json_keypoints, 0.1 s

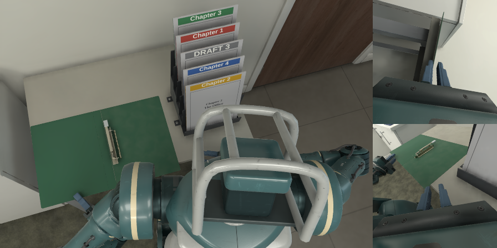R 254 19 82, 28 82 -50, 94 -33 -1, 20. L 128 470 7, 71 70 0, 1 -1 100, 11. Base. Camera -75 139 1235, 37 -5 -93, -2 -100 5
{"right": {"points": [220.5, -78.9, 142.8, 235.6, 25.7, 82.6, 273.3, 12.5, 82.3]}, "left": {"points": [42.7, 385.7, 7.3, 128.6, 469.6, 22.2, 128.2, 469.8, -8.7]}, "base": [0.0, 0.0, 0.000]}

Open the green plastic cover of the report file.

{"right": {"points": [220.4, -79.0, 142.7, 235.5, 25.6, 82.5, 273.3, 12.4, 82.2]}, "left": {"points": [34.5, 376.9, 6.8, 120.5, 460.7, 36.6, 119.9, 461.1, -23.3]}, "base": [-0.3, 0.2, 0.000]}
